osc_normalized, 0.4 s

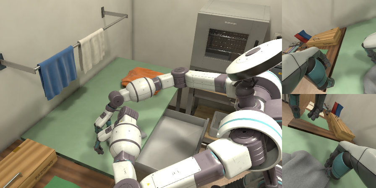R 845 34 841, 0 0 -100, 48 88 0, 0, tips 20 39 153, 31 59 154, 7 60 154. L 715 194 931, 1 0 -100, -72 -69 0, 45, tips 21 -26 153, 30 -91 155, 6 -90 155. Base. Camera 171 953 1938, 34 -75 -57, -91 -42 1

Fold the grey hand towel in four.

[0.261, -0.118, 0.025, 0.015, -0.017, 0.002, 1.00, 0.000, 0.000, 0.000, 0.000, 0.000, 0.000, 0.000, 0.000, 0.000, 0.007, -0.254, -0.078, -0.021, 0.021, 0.158, 0.25, 0.000, 0.000, 0.000, 0.000, 0.000, 0.000, 0.000, 0.000, 0.000, 0.000, 0.000, 0.000]
